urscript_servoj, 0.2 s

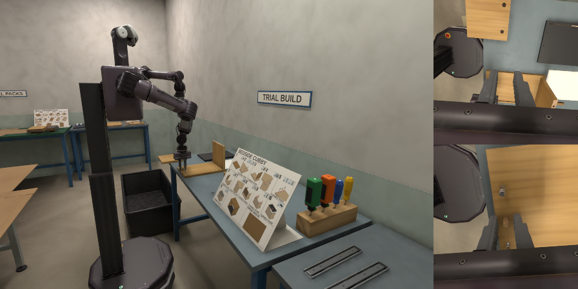R joints 66 2 -112 75 -62 -18 74, 375 41 33, 0 0 -100, 100 0 0, 22. L joints 127 58 -122 111 -83 17 49, 444 293 363, -1 0 -100, 100 0 -1, 22. Torso joints 876. Base. Camera -2 -1345 556, 40 88 -24, 91 -41 0
servoj([1.1495, 0.0291, -1.9490, 1.3043, -1.0865, -0.3070, 1.2841]) # right
rq_move(204) # right
servoj([2.2148, 1.0075, -2.1352, 1.9416, -1.4552, 0.3027, 0.8547]) # left
rq_move(203) # left
set_torso([0.876])
set_base([0.000, 0.000, 0.0000])

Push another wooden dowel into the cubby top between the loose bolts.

servoj([1.1517, 0.0287, -1.9471, 1.3036, -1.0895, -0.3045, 1.2840]) # right
servoj([2.2139, 1.0070, -2.1358, 1.9401, -1.4543, 0.3023, 0.8536]) # left
set_base([0.000, 0.000, 0.0001])
